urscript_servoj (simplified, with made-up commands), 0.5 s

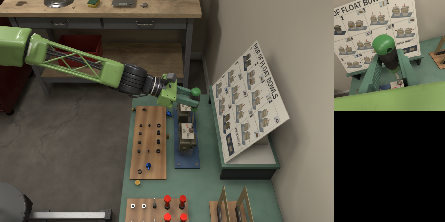R joints 5 41 76 56 -10 128, 1191 -140 1192, 91 -23 -36, -24 -97 0, 33. Torso joints 570. Base. Camera 955 -761 1866, 13 65 -75, 98 -19 1
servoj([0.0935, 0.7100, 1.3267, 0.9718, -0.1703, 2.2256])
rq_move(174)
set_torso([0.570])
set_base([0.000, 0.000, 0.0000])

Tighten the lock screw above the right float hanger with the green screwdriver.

servoj([0.0928, 0.7067, 1.3221, 1.0263, -0.1649, 2.1716])
rq_move(255)
